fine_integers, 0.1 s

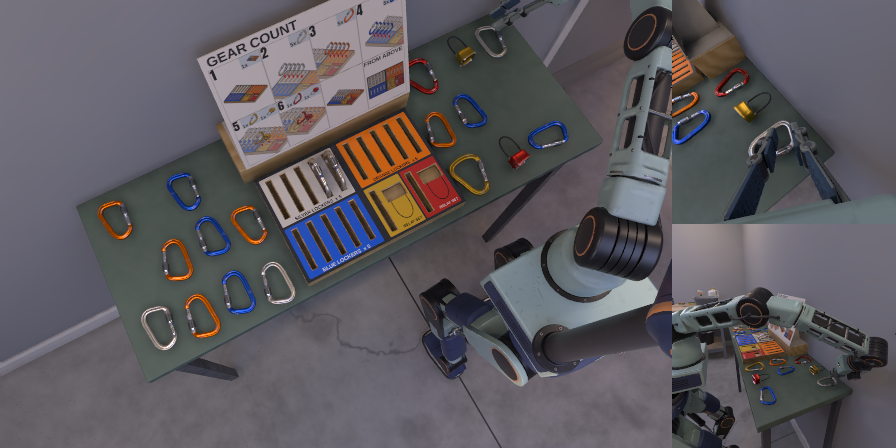R 637 -252 60, 26 60 -76, 91 -41 -1, 24. Base. Camera 33 536 1143, 28 -15 -95, -48 -88 0
63692,-25178,5950,-22059,-14244,-8111,2398,0,0,0

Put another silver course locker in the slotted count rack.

64770,-25080,5550,-22169,-14252,-8171,2398,2,12,-1
